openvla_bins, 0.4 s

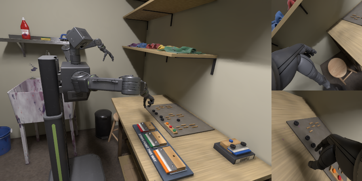R 94 120 1125, -5 95 31, 83 -13 55, 21, tips 13 14 105, 13 58 105, 5 36 61, -8 34 54, -18 33 49. L -287 -314 1507, -6 95 31, -92 7 -39, 81, tips 13 10 103, 18 -89 104, 3 -90 105, -11 -90 102, -24 -88 86. Base. Camera 559, 6 -95 -31

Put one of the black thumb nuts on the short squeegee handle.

140 107 197 129 111 124 67 127 128 128 127 131 129 128 128 129 128 127 129 128 128 129 128 128 128 128 128 128 255 128 128 128 128 128 128 128 128 128 128 128 128 128 128 128 128 128 128
